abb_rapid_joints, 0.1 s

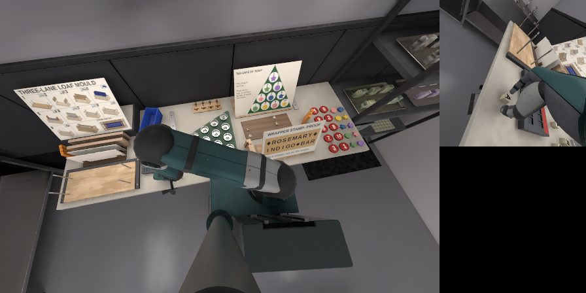R joints -77 61 115 -34 -3, 159 483 22, 3 1 -100, 19 98 1, 20, tips 15 22 124, 15 72 125, 6 43 70. Torso joints 827. Base. Head -3 68. Camera -3 171 893, 37 -2 -93, -5 -100 0
MoveAbsJ [-76.9,61.2,114.9,-33.8,-2.9], vmax, fine, tool0;
g_MoveTo 20.1;
Set_thumb [15.2,22.2,124.0];
Set_index [15.0,71.6,125.3];
Set_middle [6.1,43.1,69.7];
Set_torso [826.6];
Set_base [0.0,0.0,0.0];
Set_head [-2.6,68.0];

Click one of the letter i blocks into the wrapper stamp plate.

MoveAbsJ [-76.9,60.7,115.2,-33.6,-2.9], vmax, fine, tool0;
g_MoveTo 20.3;
Set_thumb [15.4,21.9,124.0];
Set_index [15.3,71.4,125.3];
Set_middle [6.0,43.5,71.7];
